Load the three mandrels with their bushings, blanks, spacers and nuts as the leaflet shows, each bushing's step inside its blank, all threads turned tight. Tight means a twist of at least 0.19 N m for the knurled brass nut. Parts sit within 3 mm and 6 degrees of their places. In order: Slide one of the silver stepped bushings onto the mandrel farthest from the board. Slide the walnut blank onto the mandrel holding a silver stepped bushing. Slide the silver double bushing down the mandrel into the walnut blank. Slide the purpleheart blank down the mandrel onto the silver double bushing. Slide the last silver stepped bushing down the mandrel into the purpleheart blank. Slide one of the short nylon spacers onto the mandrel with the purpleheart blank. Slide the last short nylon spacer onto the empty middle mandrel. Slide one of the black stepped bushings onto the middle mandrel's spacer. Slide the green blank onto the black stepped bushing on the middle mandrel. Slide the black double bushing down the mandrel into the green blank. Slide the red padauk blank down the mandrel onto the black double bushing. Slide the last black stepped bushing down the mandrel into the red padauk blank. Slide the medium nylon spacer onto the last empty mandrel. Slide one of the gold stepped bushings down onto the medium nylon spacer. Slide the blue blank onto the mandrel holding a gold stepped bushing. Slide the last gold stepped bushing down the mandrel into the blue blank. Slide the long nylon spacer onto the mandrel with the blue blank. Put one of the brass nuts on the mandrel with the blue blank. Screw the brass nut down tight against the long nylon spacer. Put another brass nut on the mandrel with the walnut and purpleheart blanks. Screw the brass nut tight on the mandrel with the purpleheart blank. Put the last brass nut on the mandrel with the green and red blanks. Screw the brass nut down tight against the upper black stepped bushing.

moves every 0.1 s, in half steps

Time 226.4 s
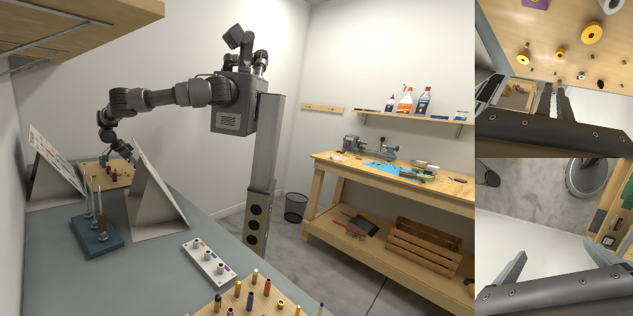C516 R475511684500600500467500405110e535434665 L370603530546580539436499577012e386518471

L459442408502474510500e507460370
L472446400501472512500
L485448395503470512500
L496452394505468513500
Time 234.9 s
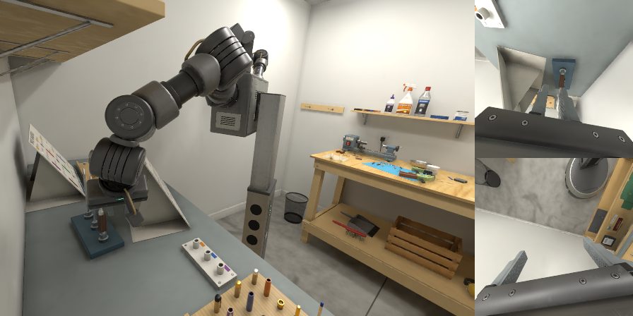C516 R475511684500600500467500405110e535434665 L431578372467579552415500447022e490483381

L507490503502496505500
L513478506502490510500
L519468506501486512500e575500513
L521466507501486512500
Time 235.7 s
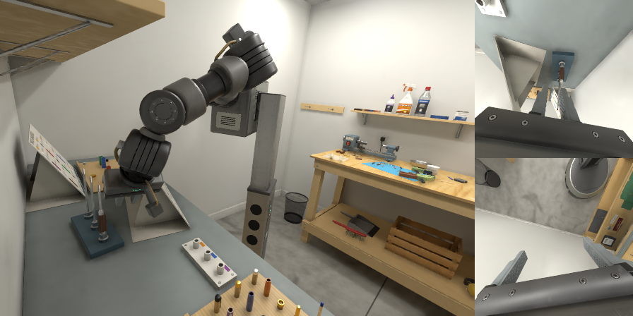C516 R475511684500600500467500405110e535434665 L435571373455574549421493439022e505483384

L500500500
hold
B500500504
B500500511
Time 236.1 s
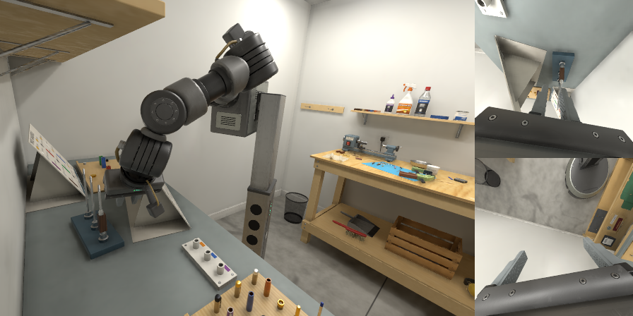C516 R475511684500600500468500405110e535434665 L437571373455574549422493438022e505483384

B501500520
R496500498 B501500529
L499502497 B501500537
L501500498 B501500544
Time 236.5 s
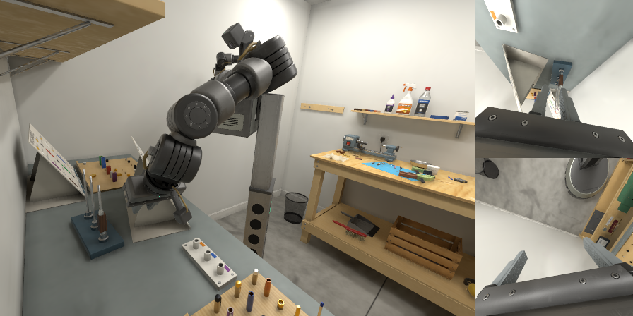C516 R462511680500600500475500403110e524434666 L448571367451574546427493432022e516483384

R500498500 L503500499 B502500550
B502500557
R498500499 L503500499 B502500563
B502500568
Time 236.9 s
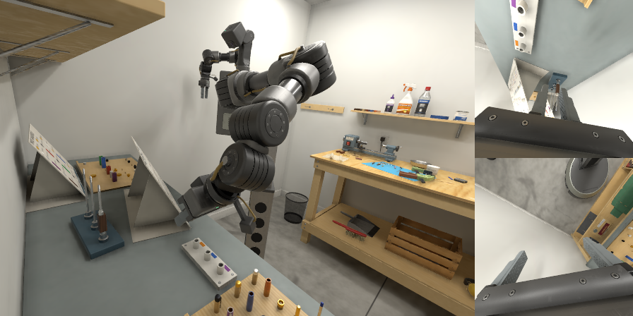C516 R434511668500600500494500400110e500434666 L480571357443574536441493420022e540483386

B503500573
B503500577
R500500500 B503500581
B502500582
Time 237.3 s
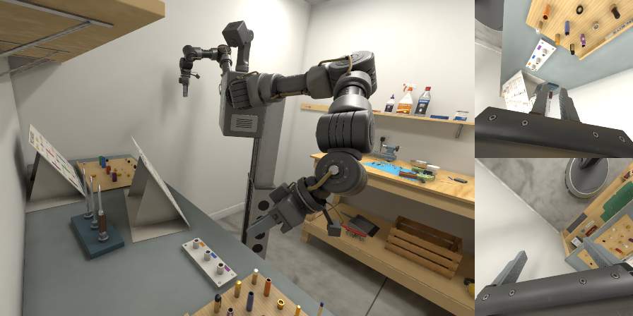C516 R403511645500600500517500401110e469434659 L519571354437574522461493408022e570483395

B502500584
B503500586
L503500501 B503500585
R499500498 B503500584
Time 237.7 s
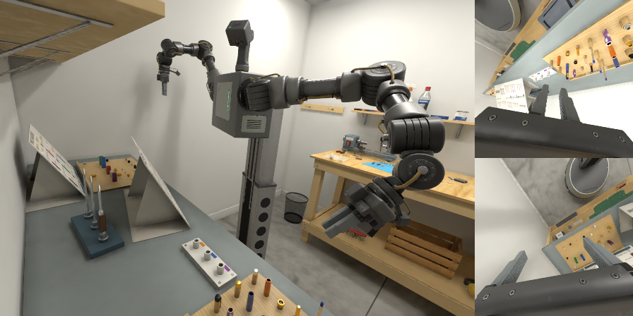C516 R377511613500600500541500409110e437434643 L562571360433574505485493401022e601483413

L500500500 B503500582
B503500581
B502500577
B502500572
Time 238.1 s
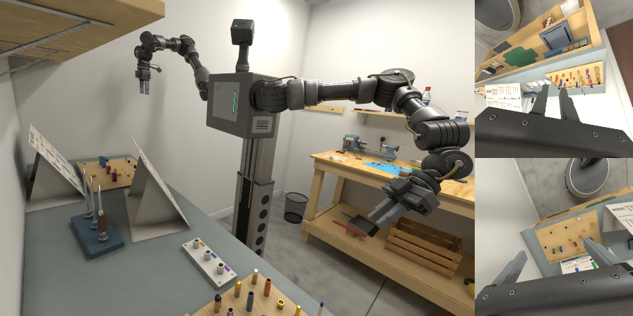C516 R362511583500600500559500419110e411434621 L595571373434574491505493400022e625483436

B502500567
R500500502 B502500561
R498500502 B502500556
L498498498 B502500549
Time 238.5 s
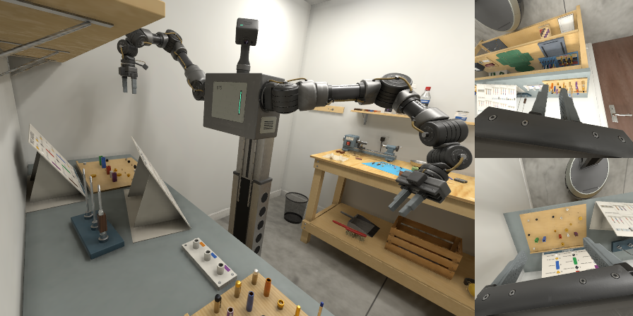C516 R353511551500600500574500433110e396434600 L624571393437574478526493404022e640483458

R500500502 B502500542
L498500498 B501500534
R500500502 B501500526
L498500500 B501500518
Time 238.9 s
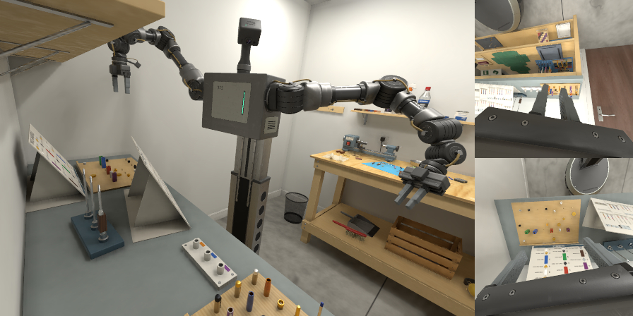C516 R352511537500600501580500440110e388434588 L635571402439574473534493406022e646483471

R500500504 L496500500 B501500510
hold
hold
hold
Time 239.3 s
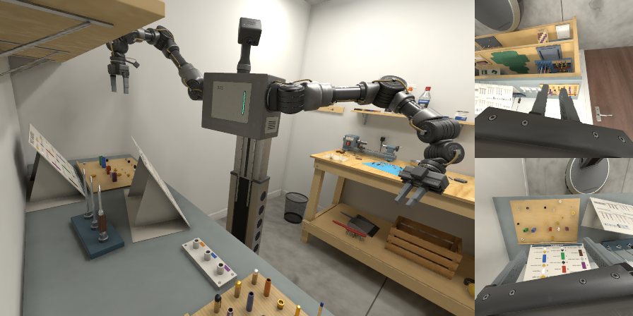C516 R351511534500600500581500441110e387434585 L637571404439574471536493407022e647483474

hold
hold
hold
hold
R500508500e500508500 L500508500e500508500
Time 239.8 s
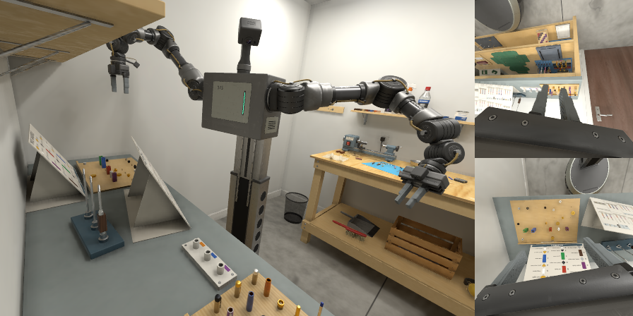C516 R351511534500600500581500441110e387434586 L637571404439574472536493407022e647483474

R500524500e500524500 L500522500e500524500
R500542500e500540500 L500540500e500540500
R500554500e498550502 L500554500e500552498
R500556500e496552502 L500556500e500552498
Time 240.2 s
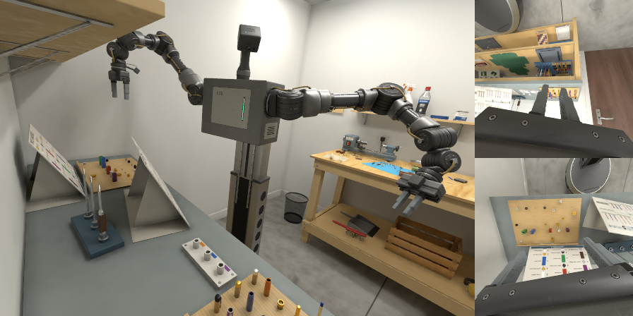C516 R351520534500600500581500441110e387441586 L637580404439574472535493407022e647490473

R500552500e496550502 L500554500e500552498
R500546500e500546500 L500546500e500546500
R500544500e500546500 L500544500e500546500
R500544500e500546500 L500544500e500544500
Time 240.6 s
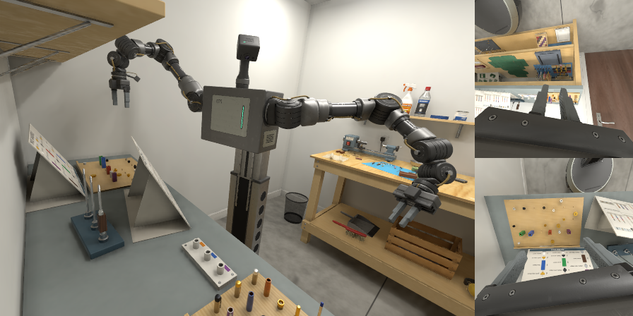C516 R351529534500600500581500441110e387450586 L637589404439574472535493407022e647500473

R500544500e500546500 L500544500e500544500
R500536500e504540498 L500536500e500538502
R500520500e506526497 L500520500e500526504
hold
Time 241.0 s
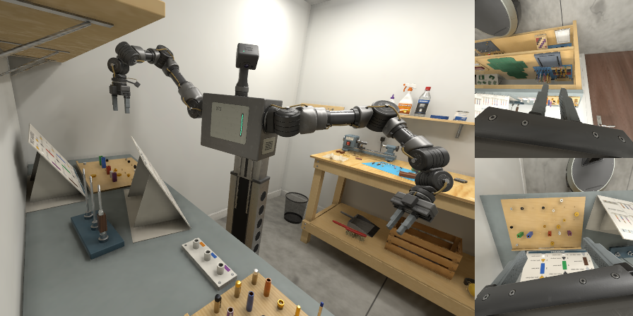C516 R351535534500600500581500441110e387458586 L637595404439574472536493407022e647507474

hold
R500502502
hold
hold
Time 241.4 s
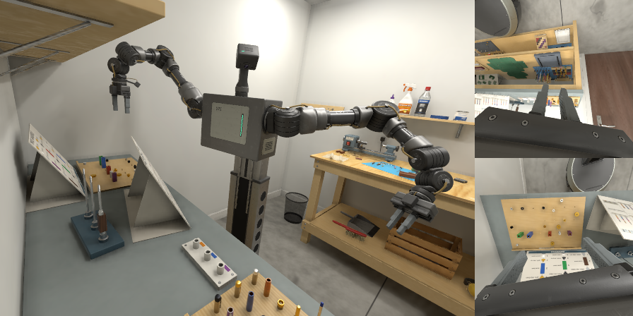C516 R351535534500600500581500441110e387458586 L637595404439574472536493407022e647507474

E497500
E482500
E456498
E424497
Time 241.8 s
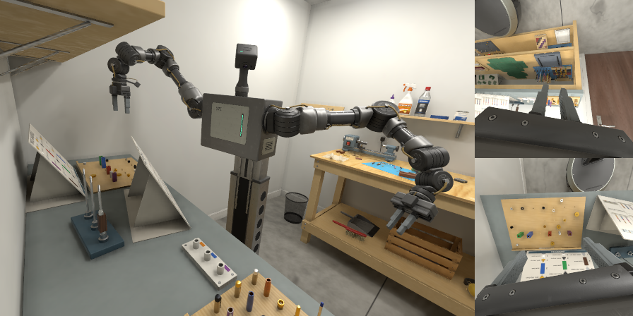C516 R351535534500600500581500441110e387458586 L637595404439574472536493407022e647507474

E392496
E366495
E348494
E340494
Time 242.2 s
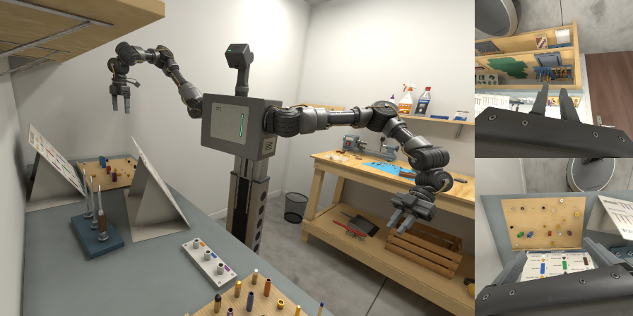C516 R351535534500600500581500441110e387458586 L637595404439574472536493407022e647507474

E341494
E352494
E371495
E399496
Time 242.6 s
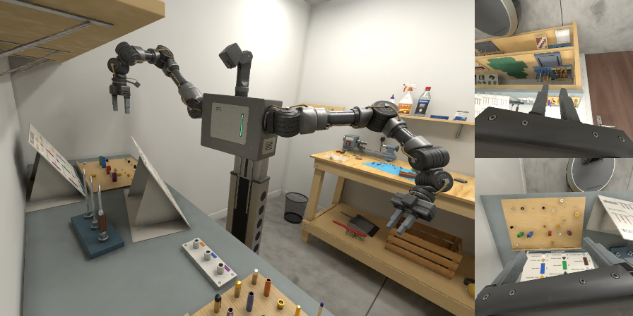C516 R351535534500600500581500441110e387458586 L637595404439574472535493407022e647507474

E432497
hold
hold
hold
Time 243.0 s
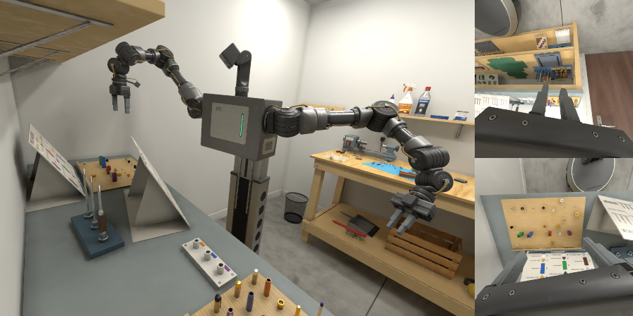C516 R351535534500600500581500441110e387458586 L637595404439574472536493407022e647507474

hold
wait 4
R497500503
R496498509498500502500
R493496515497502503500
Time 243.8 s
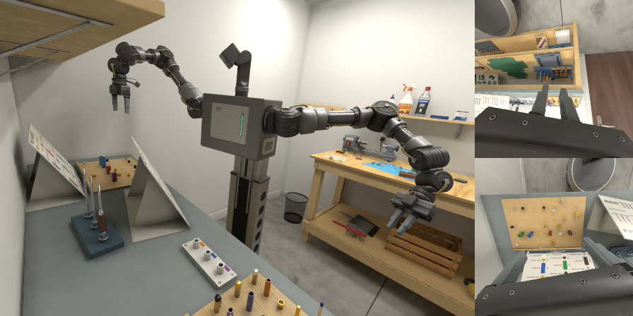C516 R351535535499600500581500441110e387458586 L637595404439574472536493407022e647507474

R491496523497502505500e513502523
R487496530495504505500e516502528
R486496536495504505500e518506537
R484496542492504506500e519510543
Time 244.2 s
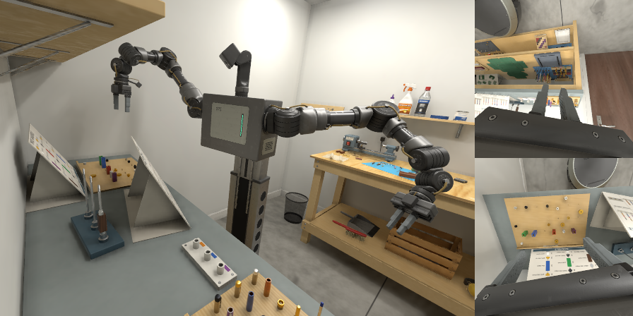C516 R348534541496600496579501439110e390459592 L637595404439574472536493407022e647507474

R483498547492504508500e521514550
R482500553492504508500e523518554
R483504558490504508500e524524557
R482510560490504508500e525530561
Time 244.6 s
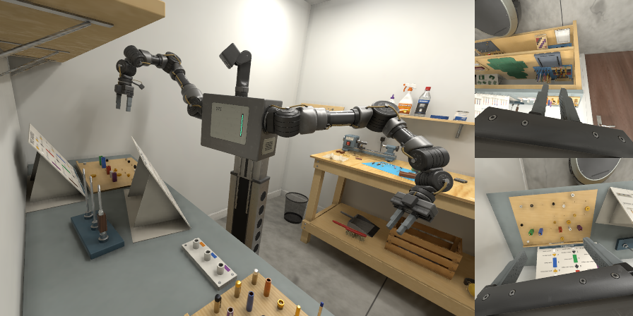C516 R345534551490599490578501437110e394463603 L637595404439574472535493407022e647507474

R484516560488504508500e527536563
R484522560488504508500
R487528559488502508500
R489534557488502508500
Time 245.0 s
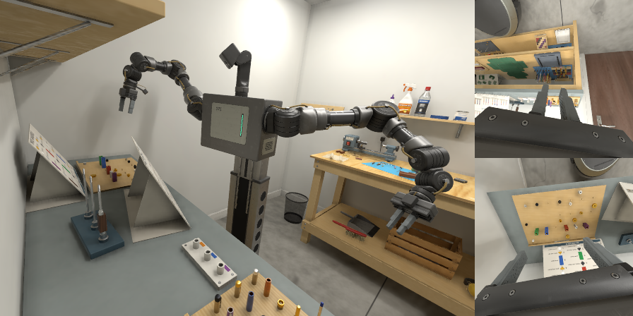C516 R342539563485597481576499435110e399471615 L637595404439574472535493407022e647507474

R491542549488502508500
R492548543486500507500e518570557
R494554536486498507500e514578555
R494558527487496505500e510582547
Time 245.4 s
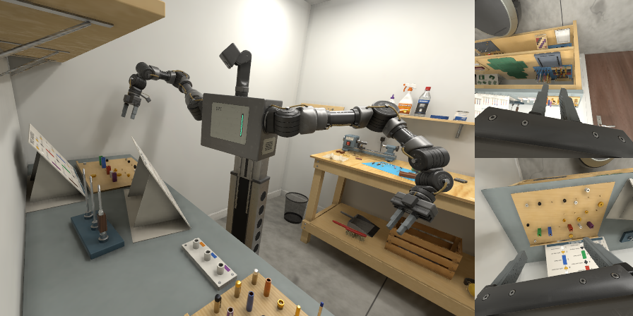C516 R341548571481594472577497436110e403484627 L637595404439574472535493407022e647507474

R496564518487494505500e508580539
R497564505487494505500e503582531
R497564495487492505500e499582524
R497564487488490506500e496582520
